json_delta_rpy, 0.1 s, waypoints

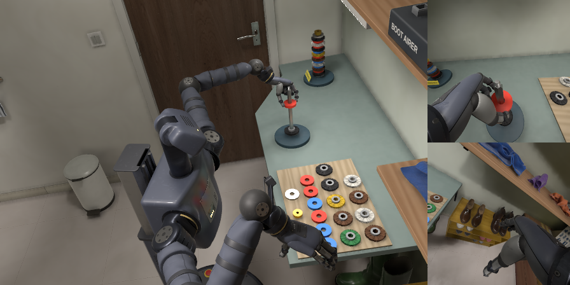R 460 -280 387, 0 0 -100, 100 0 0, 96, tips 15 -12 123, 21 106 124, 4 106 125, -13 107 122, -28 104 102. L 340 649 208, 25 -42 -87, -82 -56 3, 34, tips 15 -13 124, 15 -79 125, 6 -45 63, -11 -43 56, -22 -42 51. Camera 511 -873 1256, -28 73 -62, 96 21 -18

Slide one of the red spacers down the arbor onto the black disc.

{"right": {"position": {"x": -0.2, "y": -0.4, "z": 0.1}}, "left": {"position": {"x": 0.1, "y": 0.0, "z": -28.5}, "rotation": {"roll": 0.2, "pitch": -0.1, "yaw": 0.6}, "grip": 0.20, "thumb": {"thumb_x": 1.1, "thumb_y": -13.1, "thumb_z": -1.1}, "index": {"index_x": 1.0, "index_y": 13.0, "index_z": -0.9}, "ring": {"ring_x": -0.2, "ring_y": -0.3, "ring_z": -0.2}, "little": {"little_x": 0.4, "little_y": 0.0, "little_z": 0.0}}}
